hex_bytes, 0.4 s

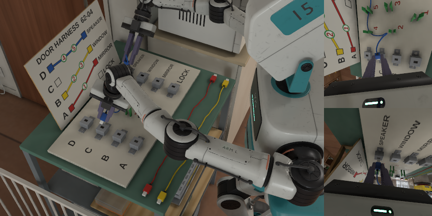R -138 1064 1189, -32 71 -63, 89 0 -45, 19. L -205 1055 889, -29 94 18, 90 33 -27, 19. Base. Camera 1144, 0 75 66, 100 0 0

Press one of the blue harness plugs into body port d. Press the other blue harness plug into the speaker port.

8287F18208117F37EDFFF800800800800800800FF5800800800
